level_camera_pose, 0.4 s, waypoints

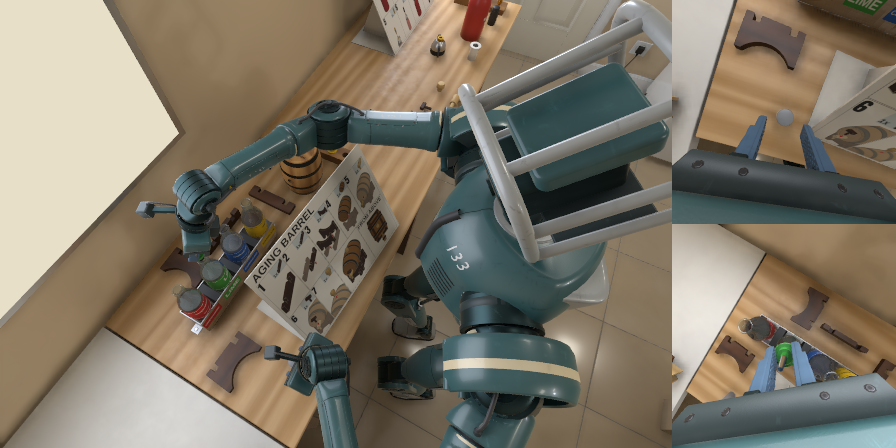R -326 721 332, -36 93 -10, -27 0 96, 22. L -108 873 125, -35 93 15, 42 1 91, 48. Base. Camera 1766, -2 88 48, 100 3 0
R419680333464593490473500596022 L473718281465593515542501591048 B500500500

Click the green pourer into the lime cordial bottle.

R419683333464593490473500596000
